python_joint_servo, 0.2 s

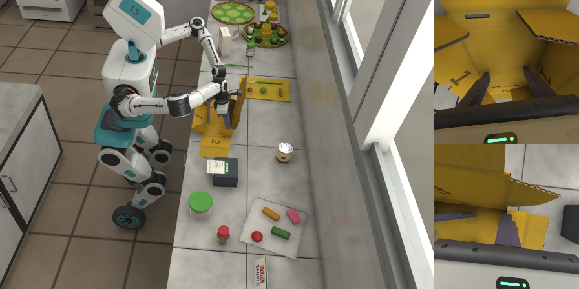R joints 116 24 -117 96 -80 69 -110, 522 -106 88, 23 -1 -97, -5 -100 0, 0. L joints 99 33 -115 100 115 -38 147, 467 0 19, 5 -58 -81, 100 8 0, 84. Torso joints 272. Base. Camera 478 -1505 1434, 0 69 -73, 100 6 5
right.servo_j([2.026, 0.421, -2.038, 1.672, -1.396, 1.198, -1.923])
right.gripper.move(0.000)
left.servo_j([1.736, 0.579, -2.001, 1.752, 1.998, -0.656, 2.562])
left.gripper.move(0.084)
torso.move(0.272)
base.move(0.000, 0.000, 0.000)

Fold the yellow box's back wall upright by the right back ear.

right.servo_j([2.032, 0.440, -2.054, 1.757, -1.429, 1.170, -1.859])
left.servo_j([1.727, 0.567, -2.017, 1.745, 1.981, -0.642, 2.575])
